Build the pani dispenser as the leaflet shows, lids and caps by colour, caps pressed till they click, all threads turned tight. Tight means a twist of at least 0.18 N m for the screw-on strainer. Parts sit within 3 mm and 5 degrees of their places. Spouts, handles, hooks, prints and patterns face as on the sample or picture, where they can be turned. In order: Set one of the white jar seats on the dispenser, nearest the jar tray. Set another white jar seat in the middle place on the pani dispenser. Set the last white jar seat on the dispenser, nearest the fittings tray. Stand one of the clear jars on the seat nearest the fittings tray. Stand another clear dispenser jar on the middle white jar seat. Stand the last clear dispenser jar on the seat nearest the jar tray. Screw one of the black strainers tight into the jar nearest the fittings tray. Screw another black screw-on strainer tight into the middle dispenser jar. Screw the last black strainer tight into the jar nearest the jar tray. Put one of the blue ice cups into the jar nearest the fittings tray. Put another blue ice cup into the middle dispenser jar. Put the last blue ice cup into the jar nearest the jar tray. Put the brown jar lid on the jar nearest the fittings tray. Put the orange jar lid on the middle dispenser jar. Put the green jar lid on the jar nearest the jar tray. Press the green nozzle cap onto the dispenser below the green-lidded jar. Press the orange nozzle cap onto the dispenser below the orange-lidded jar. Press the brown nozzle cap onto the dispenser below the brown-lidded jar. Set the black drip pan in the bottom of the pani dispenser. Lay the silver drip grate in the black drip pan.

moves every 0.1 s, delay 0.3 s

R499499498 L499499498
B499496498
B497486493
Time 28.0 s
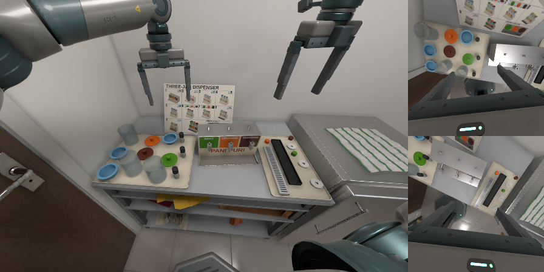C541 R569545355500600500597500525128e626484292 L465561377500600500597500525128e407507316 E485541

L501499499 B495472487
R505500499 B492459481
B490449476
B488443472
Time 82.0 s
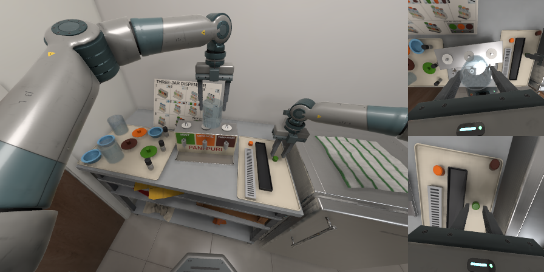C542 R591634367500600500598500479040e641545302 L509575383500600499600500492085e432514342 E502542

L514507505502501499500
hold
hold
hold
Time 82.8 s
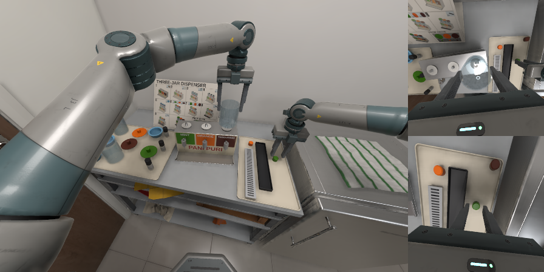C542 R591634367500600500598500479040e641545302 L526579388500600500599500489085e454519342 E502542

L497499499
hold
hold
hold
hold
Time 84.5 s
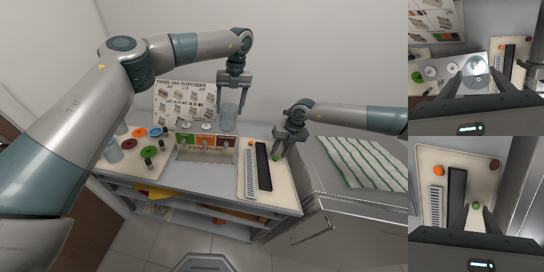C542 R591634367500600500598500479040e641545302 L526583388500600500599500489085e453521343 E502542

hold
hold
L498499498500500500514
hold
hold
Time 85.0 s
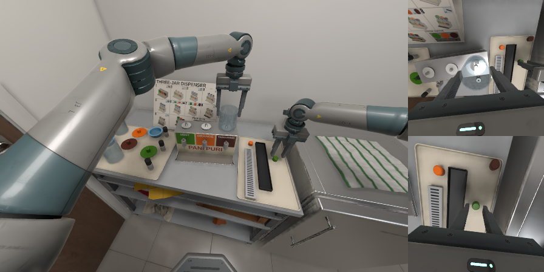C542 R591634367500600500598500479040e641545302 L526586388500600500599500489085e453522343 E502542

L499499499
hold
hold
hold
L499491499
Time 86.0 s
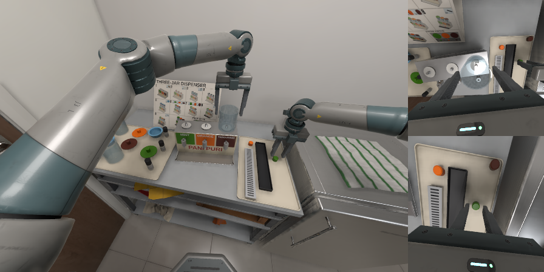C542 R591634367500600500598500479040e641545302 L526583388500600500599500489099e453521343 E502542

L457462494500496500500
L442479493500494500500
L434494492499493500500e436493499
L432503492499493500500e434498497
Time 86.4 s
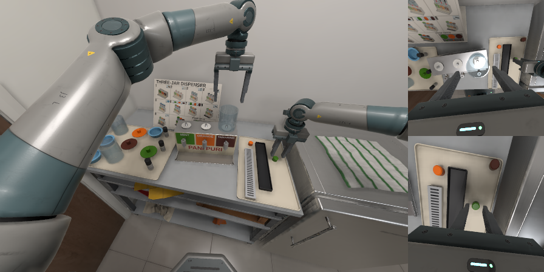C542 R591634367500600500598500479040e641545302 L522566388500600500600500490099e452512340 E502542

L434510491499493500500e436503496
L435515491500493500500e437509495
L435519491500493500500e439512493
L435521491499494500500e441513490
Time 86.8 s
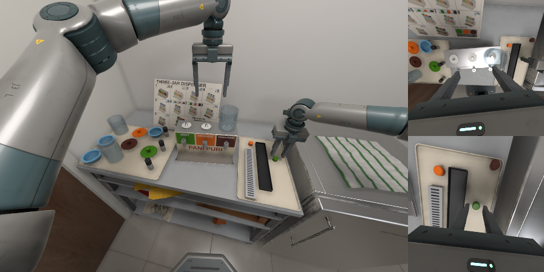C542 R591634367500600500598500479040e641545302 L502561386500600500600500498099e431508339 E502542

L435521492499494500500
L435520492499494500500
L435520492500493500500
L436521491500493500500
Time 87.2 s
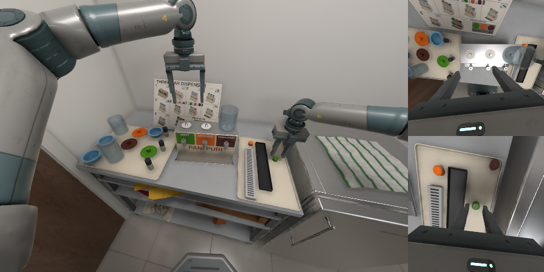C542 R591634367500600500598500479040e641545302 L479567383500600500600500506099e408511336 E502542

L436521491500493501500e452516478
L436520491499494501500e455514476
L436520492499494500500
L436520492500494500500
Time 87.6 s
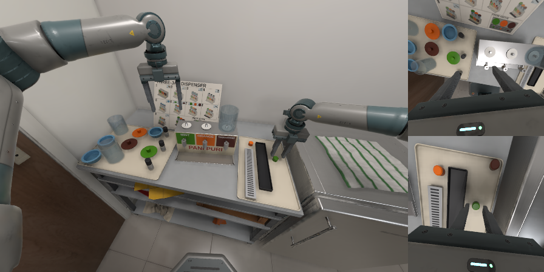C542 R591634367500600500598500479040e641545302 L456575381501600500599499514099e388517330 E502542

L436521492500493500500
L436520491500493501500
L436520492500493501500e466517471
L436520492500493501500e469516471
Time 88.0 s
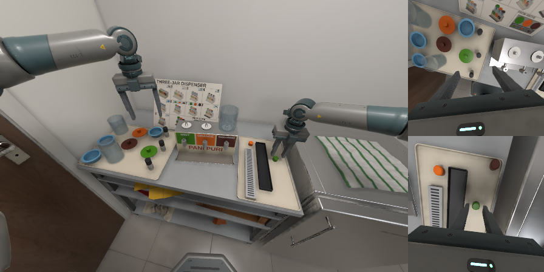C542 R591634367500600500598500479040e641545302 L434582379501600500598499522099e371522321 E502542

L436520492500494500500e471516471
L436520492500494500500e473517471
L436521492500494500500e476518473
L439524492500493501500e479517474
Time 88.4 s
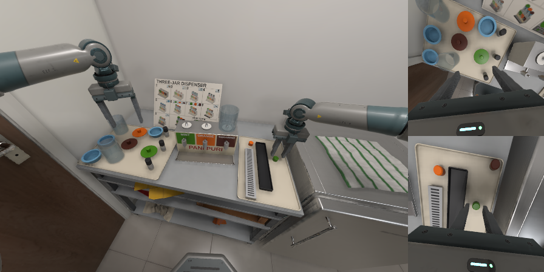C542 R591634367500600500598500479040e642545302 L412590376500600500595500530099e358528310 E502542

L450533493500494501500e484518480
L464541494e489518487
L480540496
L492531498
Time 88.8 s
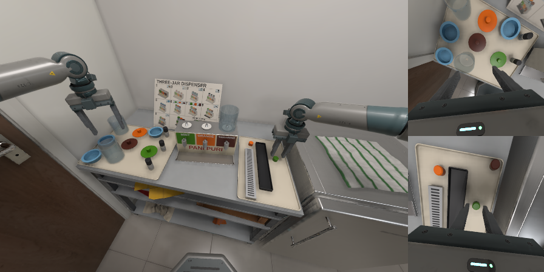C542 R591634367500600500598500479040e642545302 L389598374501600500593499537099e348535299 E502542

L498517499
hold
hold
L501499499500499500500
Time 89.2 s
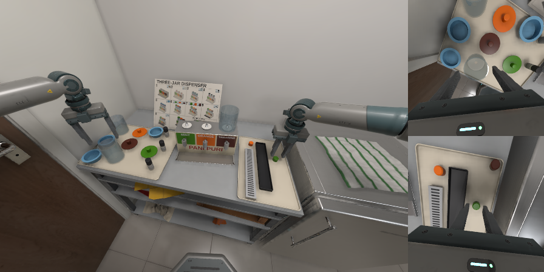C542 R591634367500600500598500479040e642545302 L380612373500600499592500540099e345541295 E502542

hold
hold
hold
hold
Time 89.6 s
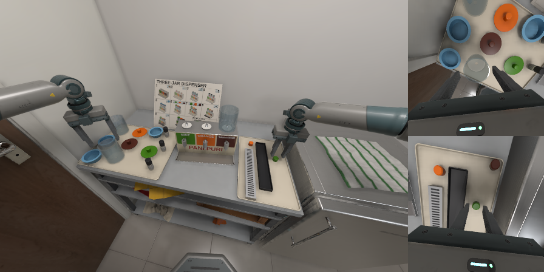C542 R591634367500600500598500479040e642545302 L379613373500600500592500540099e345541295 E502542

hold
L501498499
L502498499
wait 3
L501505498
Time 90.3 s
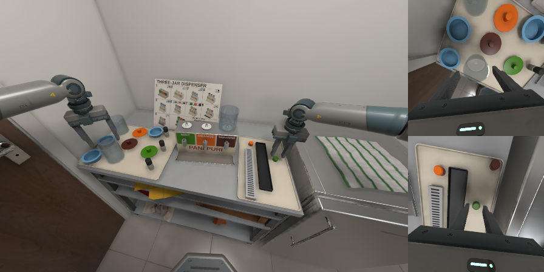C542 R591634367500600500598500479040e642545302 L380613373500600500591500541099e345541295 E502542

L502511498
L501521497
L501526498
L500524499
L500517499
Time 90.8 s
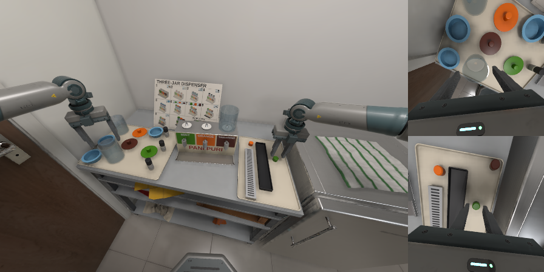C542 R591634367500600500598500479040e642545302 L380615373500600500591500541099e345542295 E502542

L500508500
hold
hold
L501499499501500500482
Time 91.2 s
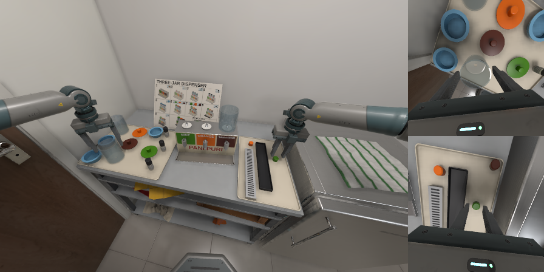C542 R591634367500600500598500479040e642545302 L380623372500600499591500541099e345545296 E502542

hold
hold
L500499499
hold
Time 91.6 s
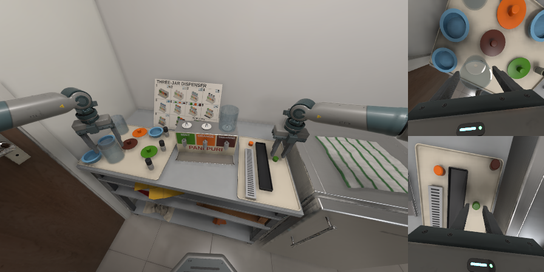C542 R591634367500600500598500479040e642545302 L380624373500600500591500541090e345545296 E502542

hold
L503492499
L508483500
L521472503
L536465505500499500500e514484520
L549464506500498500500e519480526
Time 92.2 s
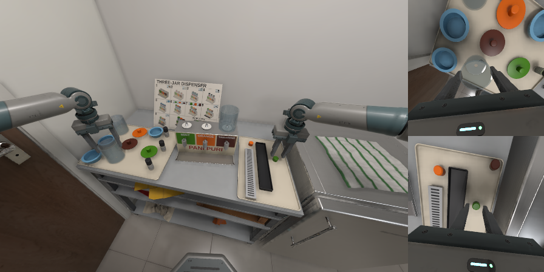C542 R591634367500600500598500479040e642545302 L381623372500600500591500541086e345545295 E502542

L556464508500498500500e524479531
L558467508500498500500e526481532
L559468508500498500500e529482533
L559468508500497499500e531482533
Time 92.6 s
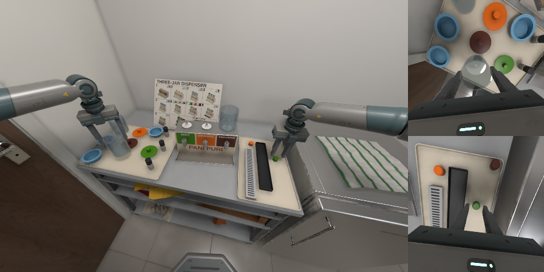C542 R591634367500600500598500479040e642545302 L393612374500600500591500542086e348540300 E502542

L559468508e534481533
L559468508500497499500e536481532
L559468508e539479531
L559469507500498500500
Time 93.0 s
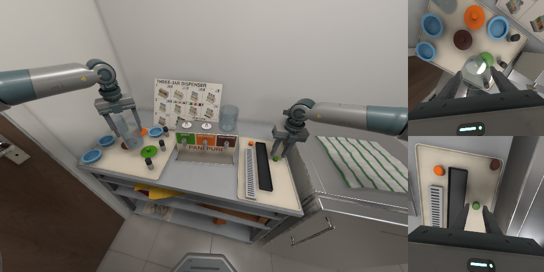C542 R591634367500600500598500479040e642545302 L414601377500600500589500545086e357533311 E502542

L558469507500498500500
L558469508500497500500
L559471508
L561473509501498500500e551483525
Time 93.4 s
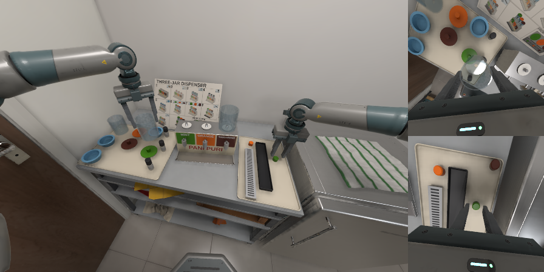C542 R591634367500600500598500479040e641545302 L434590380500600500588500547086e370526321 E502542

L562477508501498500500e554483523
L563481509501497500500e556486522
L564487509500497499500e558491521
L564493509500497499500e559496520
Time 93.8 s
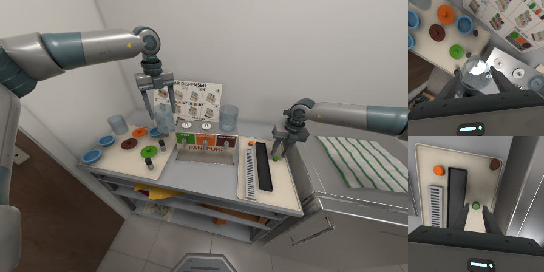C542 R591634367500600500598500479040e641545302 L456581384500600500587501550086e386519330 E502542

L564499509e561499518
L563503509501497500500
L559504508
L547504506501498500500
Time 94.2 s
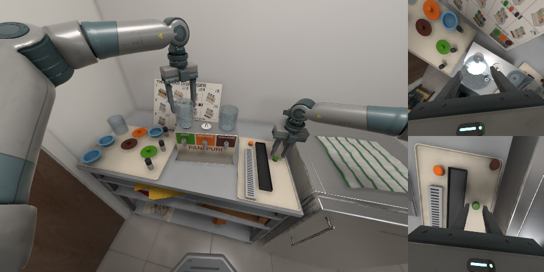C542 R591634367500600500598500479040e641545302 L478577387500600499585501553086e406515337 E502542

L532502504501499499500
L516501502
hold
hold
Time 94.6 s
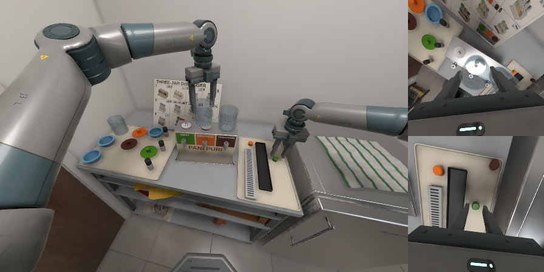C542 R591634367500600500598500479040e641545302 L498579390499600500583501555086e426516342 E502542

hold
hold
hold
hold
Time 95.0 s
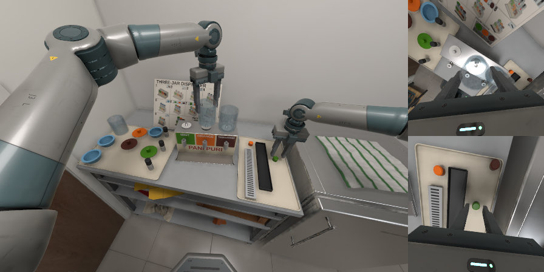C542 R591634367500600500598500479040e641545302 L501579391500600500583500556086e430516342 E502542

L498499498
L497499498
hold
hold
hold
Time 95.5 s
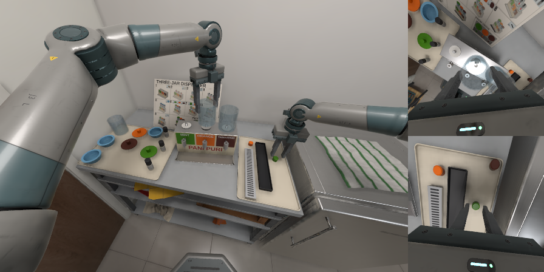C542 R591634367500600500598500479040e641545302 L501579390500600500583500556086e430516342 E502542

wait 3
L499500499
L498502499
L498505499
L498507499
L499509499
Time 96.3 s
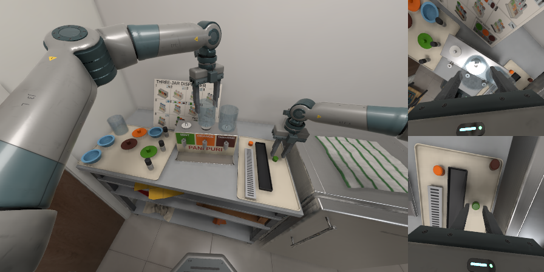C542 R591634367500600500598500479040e641545302 L501579390500600500583500556086e430516342 E502542

L499511499
L499511499
L499510498
hold
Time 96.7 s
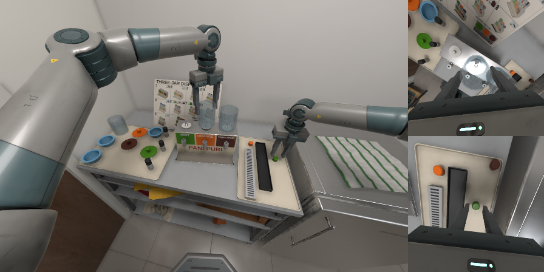C542 R591634367500600500598500479040e641545302 L500582390500600500583500556086e429518343 E502542

L499502498
hold
hold
L499499499500500500513
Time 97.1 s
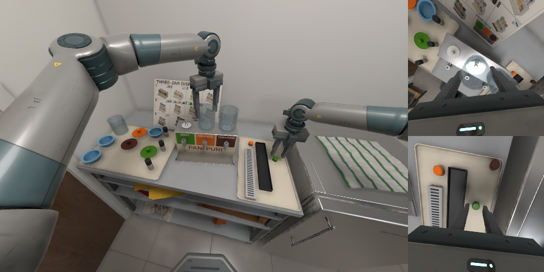C542 R591634367500600500598500479040e641545302 L500586390500600500583500556086e429520343 E502542

hold
hold
hold
hold
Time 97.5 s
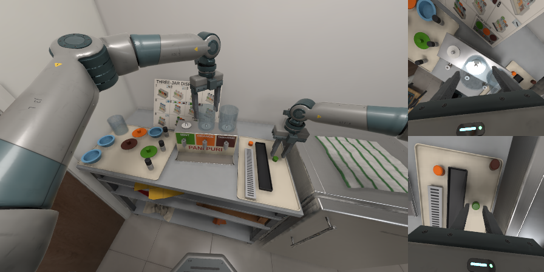C542 R591634367500600500598500479040e641545302 L500586390500600500583500556099e429520343 E502542

hold
L499491499
L499480499
L499461499
L497448499
L486442502501499500500
L473447505501498501500e496475489
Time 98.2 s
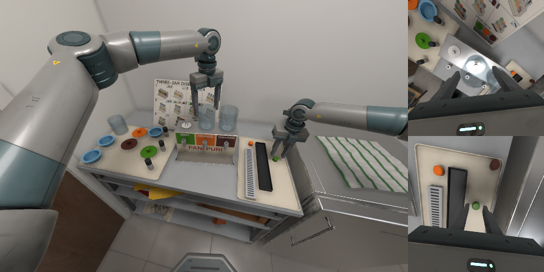C542 R591634367500600500598500479040e641545301 L500582390500600500583500556099e429519343 E502542

L454464511502497502500e480483490
L441482514502497502500e469493493
L434501516503497502500e459503495
L433511516503497502500
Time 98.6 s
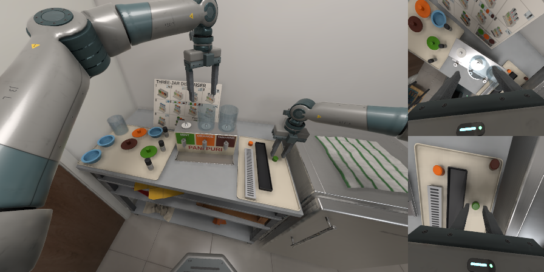C542 R591634367500600500598500479040e641545302 L495563392499600501582500557099e429510340 E502542

L434517516503497502500
L434519515503496502500
L434520516503496503500
L434521516503497503500
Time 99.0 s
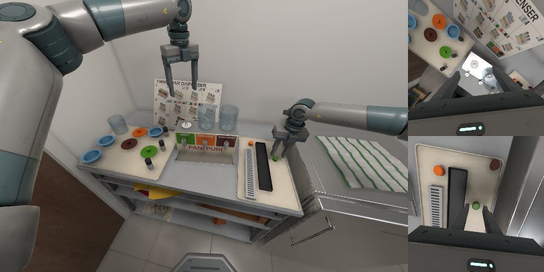C542 R591634367500600500598500479040e641545302 L473563398497600504580500560099e416508337 E502542

L435521516503497503500
L435522515503497502500e469513492
L435521515503496502500
L435520515503496502500
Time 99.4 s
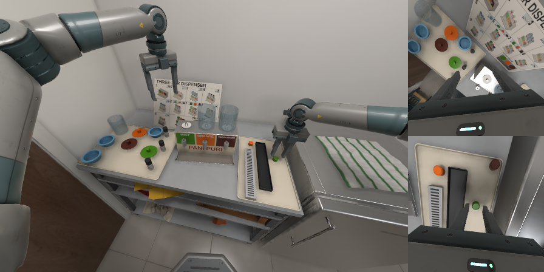C542 R591634367500600500598500479040e641545302 L450571404494600508578500563099e401513335 E502542

L435520516503497503500
L435521516503497503500
L434521516503497503500
L434520516503496503500
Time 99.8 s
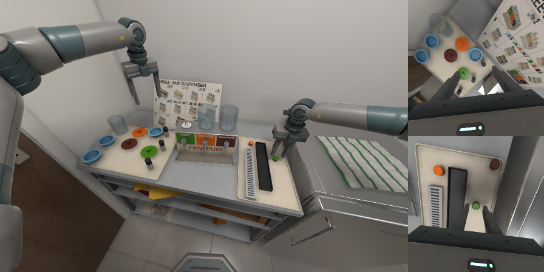C542 R591634367500600500598500479040e642545302 L428578410491599510575499566099e389518331 E502542

L435520515503496503500
L435521515503497503500
L436521515503497503500
L435521515503497503503
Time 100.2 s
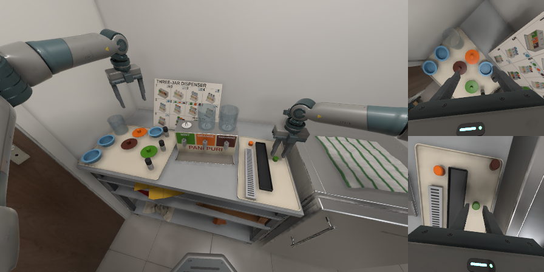C542 R591634367500600500598500479040e642545302 L404586416488598513572500569099e381524329 E502542

L436520516503496503500
L438523515503497503500
L448532513502497503500
L461541509502498503500
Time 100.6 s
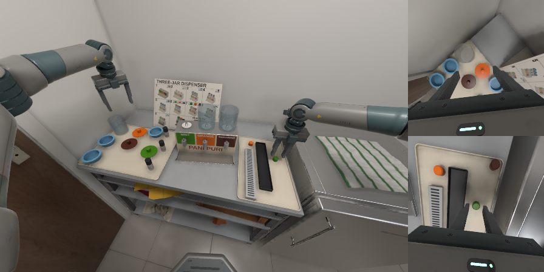C542 R591634367500600500598500479040e642545302 L382594422484598515569500572102e377530328 E502542

L478540505
L491532501
L498517499
hold
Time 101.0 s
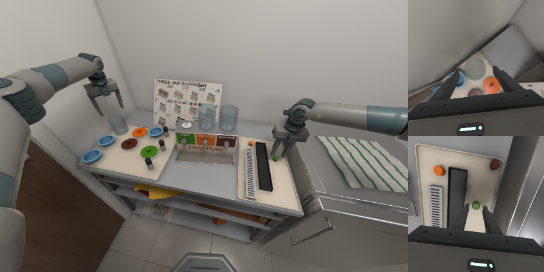C542 R591634367500600500598500479040e642545301 L364606427481597516567500574102e378538330 E502542

hold
hold
L501499499
hold
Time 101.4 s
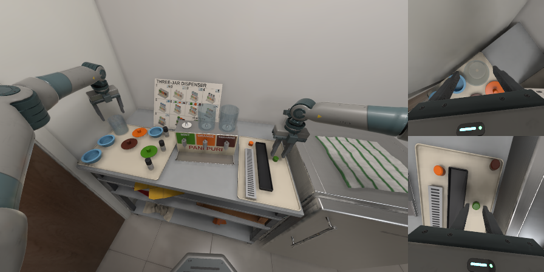C542 R591634367500600500598500479040e642545302 L363612427480597517567500574102e378543330 E502542

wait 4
L501499498
L502499498
hold
hold
hold
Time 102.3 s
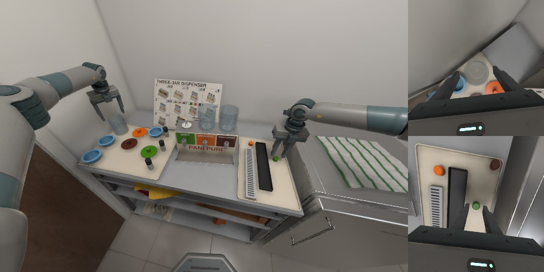C542 R591634367500600500598500479040e642545302 L363612428481597517567500574102e378543330 E502542

L500505498e505501503
L500512497
L500521497
L500527498
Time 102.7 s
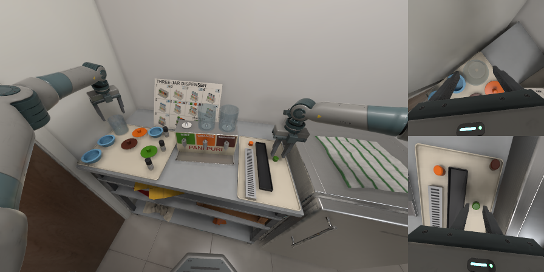C542 R591634367500600500598500479040e642545302 L363612427480597517567500574102e378543330 E502542

L500525498
L500518499
hold
L501502498
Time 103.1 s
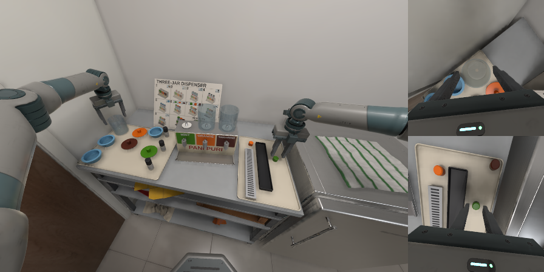C542 R591634367500600500598500479040e642545302 L363620427480597517567500574102e378545330 E502542

hold
L500499498500500500480
L500499499
L500499499
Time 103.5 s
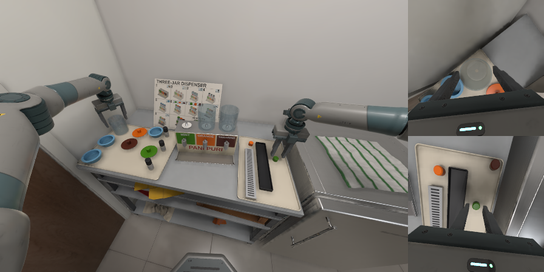C542 R591634367500600500598500479040e642545302 L363624427481597517567500574102e378547330 E502542

hold
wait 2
L503491497
L509483496
L523472492501501500500
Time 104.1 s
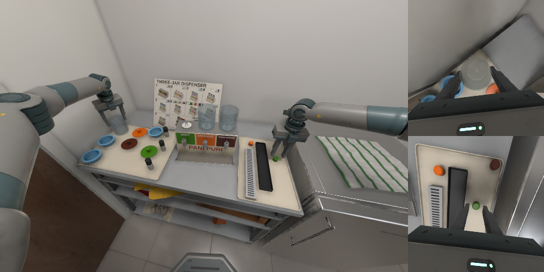C542 R591634367500600500598500479040e642545302 L363624427480597517567500574086e378547331 E502542

L537466488500503500500
L550465483500504500500
L557468482500504499500
L560472481500503499500
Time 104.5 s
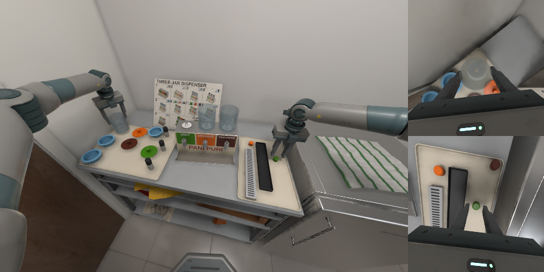C542 R591634367500600500598500479040e642545301 L368618426480596518567500574086e376544329 E502542

L561474481499503499500
L563474481499504499500
L563474481499504500500e514481505
L563473481500504500500e517480507
